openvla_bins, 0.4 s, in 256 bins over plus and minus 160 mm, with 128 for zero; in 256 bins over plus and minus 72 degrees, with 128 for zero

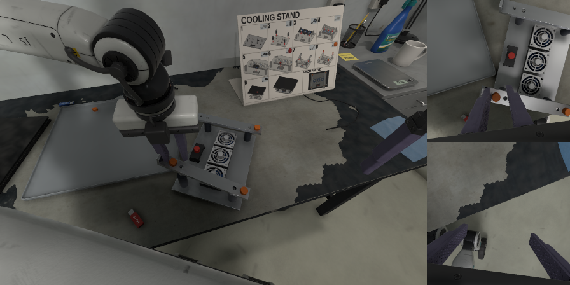R 366 60 337, 0 62 78, 97 20 -15, 128. L -91 29 422, 0 52 85, 100 -7 4, 32. Base. Head 15 52. Camera 469, 0 -62 -78

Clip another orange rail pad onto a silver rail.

128 128 128 128 128 128 255 68 90 158 126 120 118 65 128 128 128 128 128
